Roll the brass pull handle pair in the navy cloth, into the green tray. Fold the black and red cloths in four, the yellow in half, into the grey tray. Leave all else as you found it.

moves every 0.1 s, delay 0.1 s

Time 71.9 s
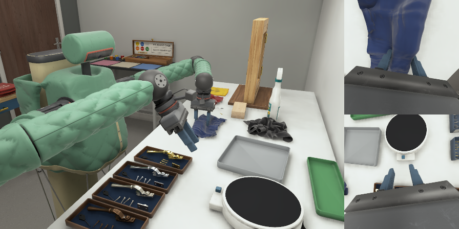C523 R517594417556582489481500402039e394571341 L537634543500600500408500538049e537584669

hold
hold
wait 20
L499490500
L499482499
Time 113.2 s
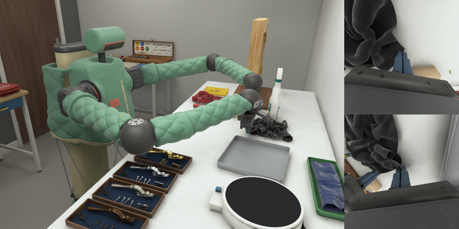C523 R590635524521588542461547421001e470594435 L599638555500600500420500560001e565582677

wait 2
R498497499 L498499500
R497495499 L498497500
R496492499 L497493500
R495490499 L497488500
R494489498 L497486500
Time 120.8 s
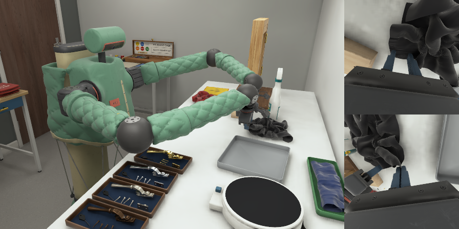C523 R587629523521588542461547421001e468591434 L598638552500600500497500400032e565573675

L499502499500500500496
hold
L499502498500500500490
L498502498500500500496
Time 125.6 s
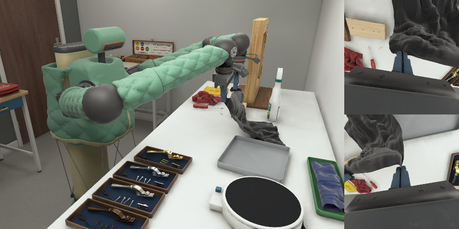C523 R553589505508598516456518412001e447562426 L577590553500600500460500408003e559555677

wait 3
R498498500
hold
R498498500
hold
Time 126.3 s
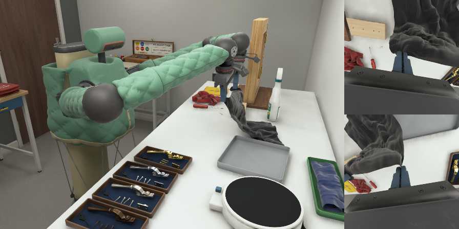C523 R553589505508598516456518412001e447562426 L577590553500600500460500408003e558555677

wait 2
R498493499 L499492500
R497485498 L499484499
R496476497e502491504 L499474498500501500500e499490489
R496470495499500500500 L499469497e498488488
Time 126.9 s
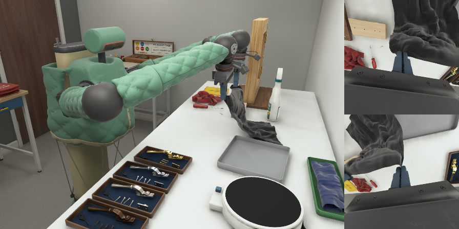C523 R553583504508598516456518412001e447559426 L577583552500600500460500409003e558553675

R495467494 L499465497500501500500e498488486
R495468494 L499467497e499490485
R496468493 L498467496500501500500e498488485
R495467492 L498468496500502500500
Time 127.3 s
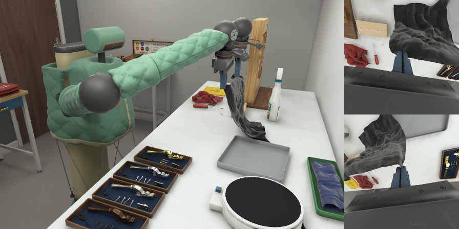C523 R551570501508599515456517412001e445553428 L577570551500600500458500409003e556546672

R494468491 L497467495
R494467491 L497467494500501500500e497487483
R494469491 L496468493500501500500e491477484
R494470490 L496470494501502500500e489475485
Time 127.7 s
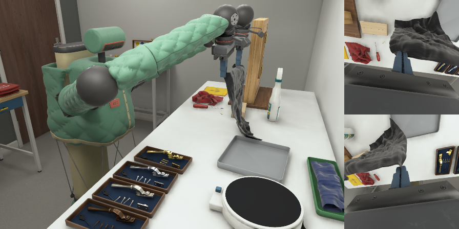C523 R550558497508599516456517412001e443549429 L576559549499600500457500410003e553539668

R494474491 L496474495e493483485
R495481493 L497482496500501499500
R497490497 L499490499
L499496500
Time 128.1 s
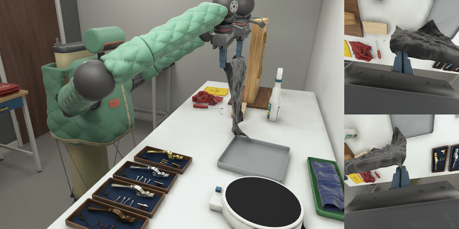C523 R548551494508599515456517412001e442546430 L575551547500600500455500411003e550533665

hold
R499498500 L499499501
hold
hold
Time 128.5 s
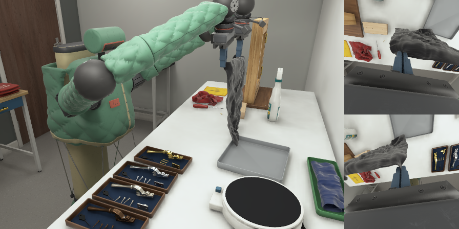C523 R548551494508599515456517412001e442546430 L575550547500600500455500411003e550533665

hold
hold
hold
hold
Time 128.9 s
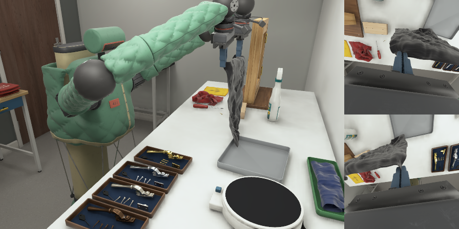C523 R548551494508599515456517412001e442546430 L575551547500600500455500411003e550533665

hold
hold
hold
hold
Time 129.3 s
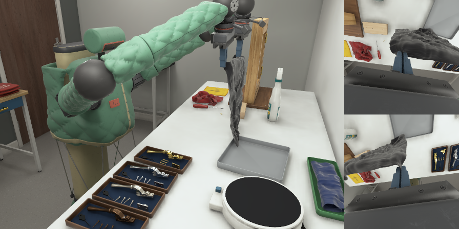C523 R548551494508599515456517412001e442546430 L575551547500600500455500411003e550533665

hold
hold
hold
hold
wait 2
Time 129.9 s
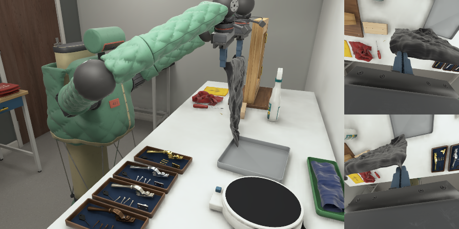C523 R548551494508599515456517412001e442546430 L575551547500600500455500411003e550533665

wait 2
R496492501500500499500 L496493501
R494486502 L492487501e495490494
R488481504 L486482502500500500500e489481497
R483480507 L481481504e489483499
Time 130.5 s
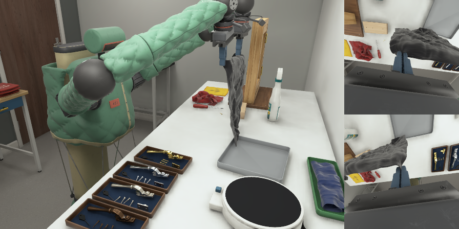C523 R547548495508598516456518412001e441544430 L573548547500600500455500411003e547528665

R478484509 L477486507e494492502
R476492510 L475493510e498499505
R478500509 L478500510e500502507
R481507508 L481507508e502505506
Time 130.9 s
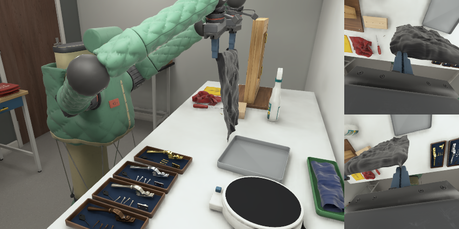C523 R538543498509598515456518412001e436542429 L564543549500600500455500411003e544525669

R485516506 L485517506e505509505
R487524505 L487524505e507512506
R488527505 L488527506e507512507
R488525506 L488525506e506512506
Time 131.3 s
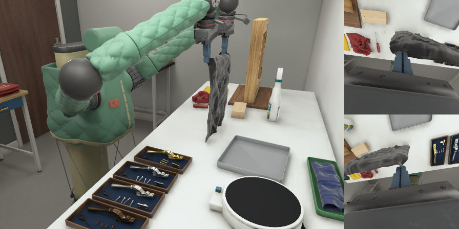C523 R532551501508598515456518412001e433546425 L558551552500600500455500411003e545528674

R487524506 L487523507e506512506
R487523507 L487523507e506512506
R487521507 L487522507e505510506
R487523507 L487523507
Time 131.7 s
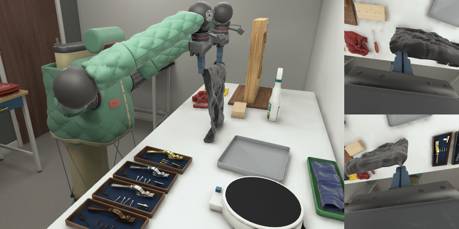C523 R528561503508598515456517412001e430551421 L553562554500600500455500411003e546531678

R486522507e495511493 L486522507
R485521507e495510494 L486521508
R484520508e495510494 L484520509
R484520509e496512494 L483520509
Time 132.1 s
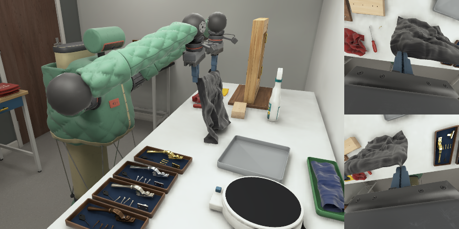C523 R521572506508598515456518412001e426554418 L547572557500600500455500411003e547534682

R484519509e496511494 L484520509
R483520508e495511494 L484520509
R483520508 L483520509
R482520509 L482520509
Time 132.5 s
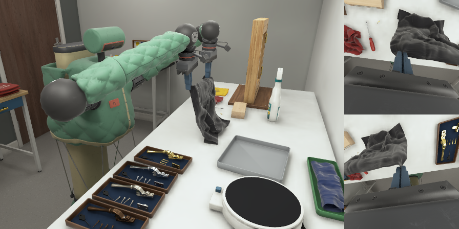C523 R515580509509598515456518412001e423558416 L541580560500600500455500411003e547537686

R482519509 L483519509
R483519509 L483520509e507515503
R483520509 L483520509e508516503
R483520509 L483519509
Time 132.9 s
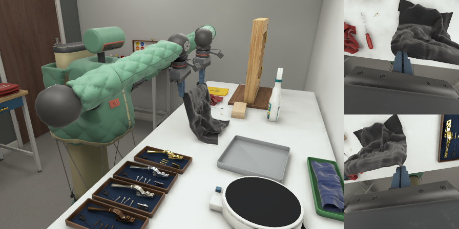C523 R508590513508598515456518412001e420561414 L533590564500600500455500411003e549542689

R483519509 L483518509
R481519509e495509496 L481520510
R481518509e495508496 L481519510
R482517509e496508496 L482518510
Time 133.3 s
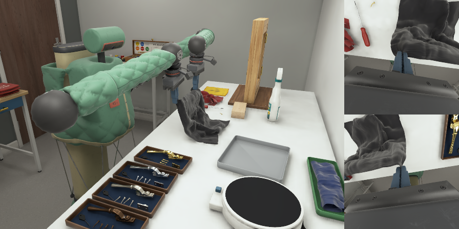C523 R502597516509598515456518412001e417564412 L527598567500600500455500411003e549545691

R482518509e497508496 L482517510
R481518509 L481518510
R481517510 L481517510
R480516510 L481517510
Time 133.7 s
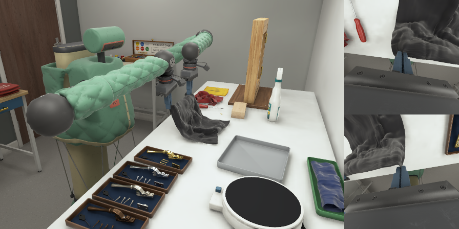C523 R493606520509598515456518412001e415566411 L519606571500600500455500411003e550547693

R480516510 L480516510
R481515510 L480515510e501504501
R483512509e498505498 L483512509e501503501
R487509507e498503499 L488508507e502503501
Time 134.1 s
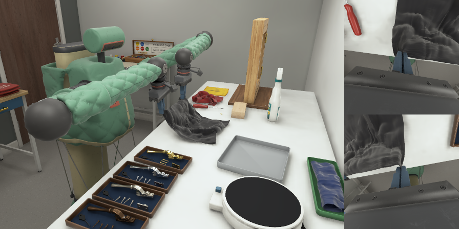C523 R486612524508598515456518412001e414569410 L512613575500600500455500411003e550548694

R493504503 L493504504
hold
hold
hold
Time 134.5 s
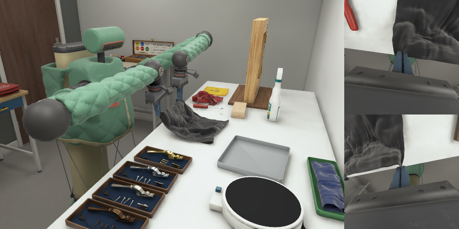C523 R484614525508598516456518412001e414569410 L510614576500600500455500411003e550548694

R499498501
L499499501
L500500502
R500499501
hold
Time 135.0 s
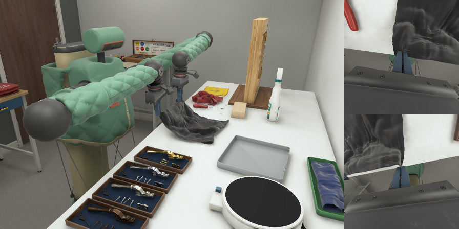C523 R484614525508598516456518412001e414568410 L510615576500600500455500411003e550549694

hold
hold
R499492501 L499492501
R499484501 L499484501
R499475501 L499474501
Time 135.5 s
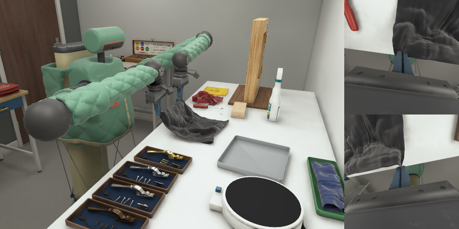C523 R484612525508598515456518412001e414567410 L510613576500600500455500411003e549548695

R499469500e499489503 L499468500
R499465500e498485504 L500464499
R500465500 L500465500
R500465500 L500464500e494488502
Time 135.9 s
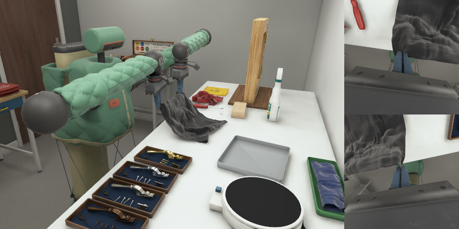C523 R484600525508598515456518412001e413561412 L510600576500600500455500411003e547543696

R500465500500500501500 L500465500e494488501
R500465500 L501465500e494489500
R501465500 L501465500500500500500e495491499
R501465500 L501465499e496491498
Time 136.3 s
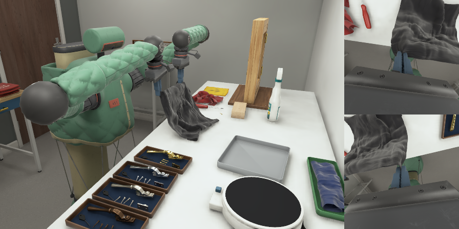C523 R485586524508598516456517412001e413555414 L511586576500600500455500411003e543537697

R501464499 L501465499e496490497
R501464499 L502464499
R502466499 L502465500
R502465499e503488506 L502465500
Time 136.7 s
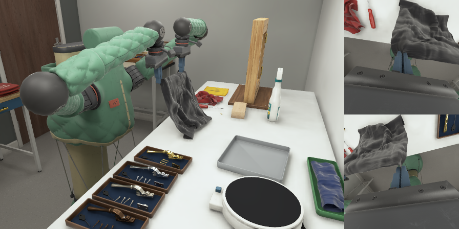C523 R486572524508598516456517412001e413550416 L512572575500600500455500411003e540533696

R502466499e502487506 L501466500
R501464500e503487506 L501465499
R500465500e505488506 L500465499
R501465500e505488507 L501465500
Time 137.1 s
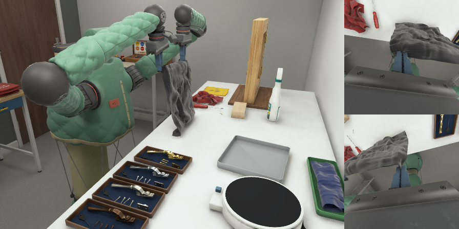C523 R487557524507598516456518412001e414543419 L513558575500600500455500411003e538528695

R501466499e505489507 L501466500
R501471500 L501471500
R500478500 L500479500
R500489500 L500489500
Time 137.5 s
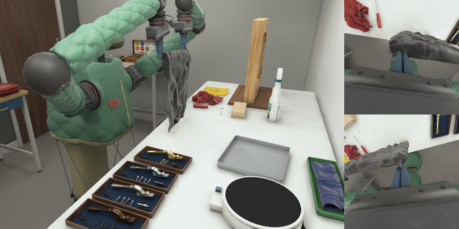C523 R488545523508598516456517412001e415539422 L513545574500600500455500411003e536524693

hold
L499499501
hold
hold
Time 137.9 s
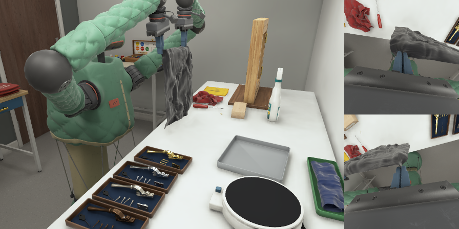C523 R488544523508598516456517412001e415538422 L514544574500600500455500411003e536524693

hold
hold
R498499500
hold
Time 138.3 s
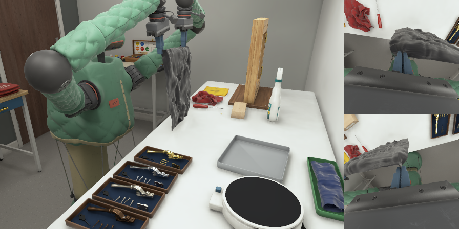C523 R488544523508598516456517412001e415538422 L513544574500600500455500411003e536524693

hold
R499499501
hold
hold
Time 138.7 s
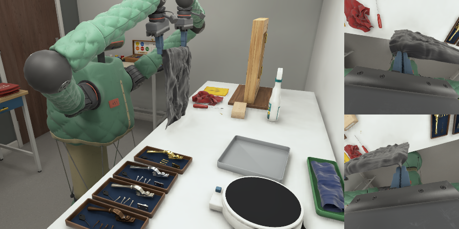C523 R488544523508598516456517412001e415539422 L513544574500600500455500411003e536524693

hold
hold
hold
hold
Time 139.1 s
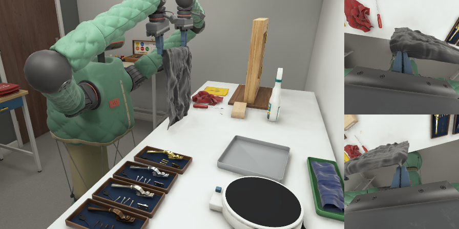C523 R488544523508598516456517412001e415539422 L513544574500600500455500411003e536524693

hold
hold
hold
hold
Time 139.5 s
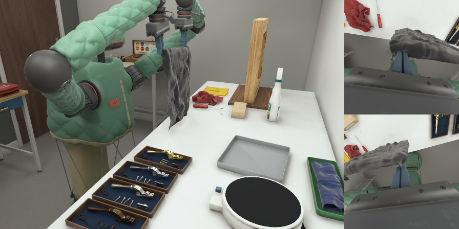C523 R488544523508598516456517412001e415539422 L513544574500600500455500411003e536524693

hold
hold
hold
hold
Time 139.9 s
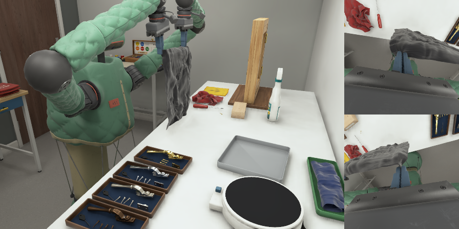C523 R488544523508598516456517412001e415539422 L513544574500600500455500411003e536524693

hold
hold
hold
hold
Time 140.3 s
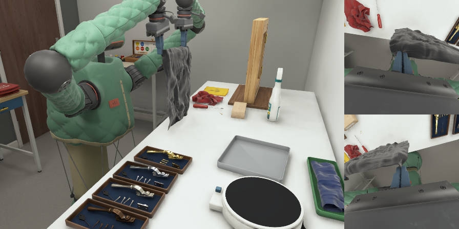C523 R488544523508598516456517412001e415539422 L513544574500600500455500411003e536524693

hold
R504500498 L503501499
R510502495 L508504496
R517505491e508507499 L514509493e507505494
R522508489e509508498 L519512490500500499500
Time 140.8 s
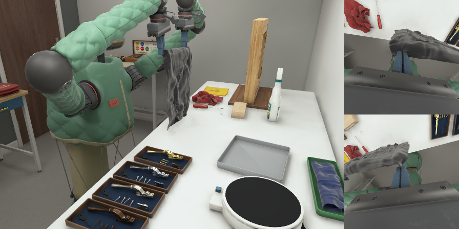C523 R490545522507598516456517412001e416540422 L516545573500600500455500411003e537525692

R523510488e510510498 L520513490
R523511489e512511498 L520513490
R522511489e511511498 L520513490
R521512489 L521514490
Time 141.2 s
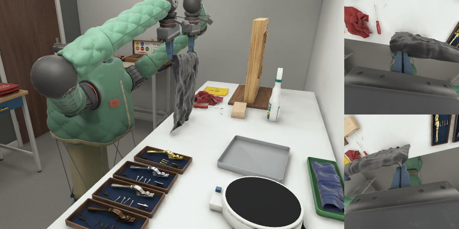C523 R502550516507598516456517412001e420543421 L526552568500600500455500411003e540527689

R520515489 L521516490
R521516490 L521515490
R520516490 L520516490
R520516490e509511498 L520516490
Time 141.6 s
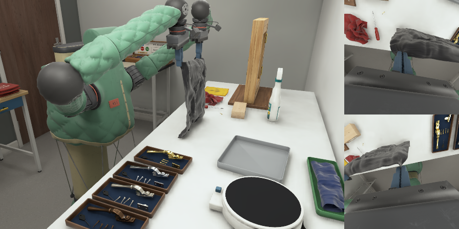C523 R511557512507598516456517412001e424548420 L535559563500600500455500411003e544532686

R519516490 L520516490
R520516490 L520516490e509509490
R520516490 L520516490e509508490
R520516490 L520516490e509509490
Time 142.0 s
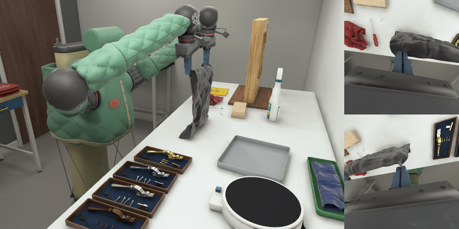C523 R520564507507598516456517412001e427551420 L544566559500600500455500411003e547535683

R520516490 L520516490
R520517490500501499500 L520517490
R519516490 L520517491
R519516490 L519516491
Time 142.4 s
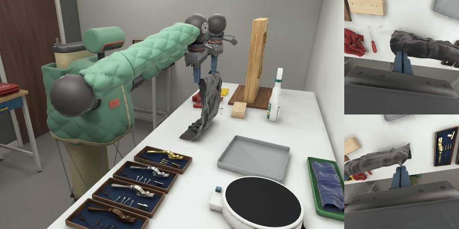C523 R527571504508598516456518412001e430556419 L552573555500600500455500411003e550538679

R519517490e512510501 L519516491
R519517490 L519516490
R519516490 L519517490
R520516490 L520517490e508510486
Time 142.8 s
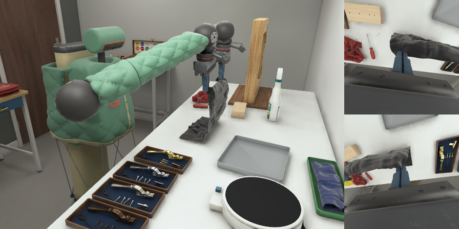C523 R537579499508598516456518412001e434559419 L561581550500600500455500411003e554542675

R520516490 L520517491e507509486
R519517490 L519516491
R519517490 L520517491
R520517490 L520517490
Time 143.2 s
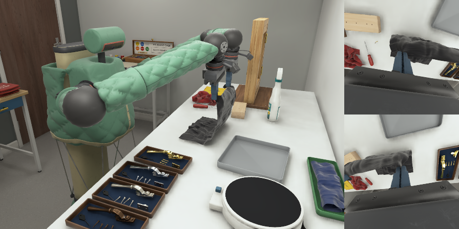C523 R544586495508598516456518412001e438563420 L569588546500600500455500411003e556546671

R520517490e514509504 L520517490
R520516490 L519516490
R519515490 L519516491
R519516490 L520517491e507511483
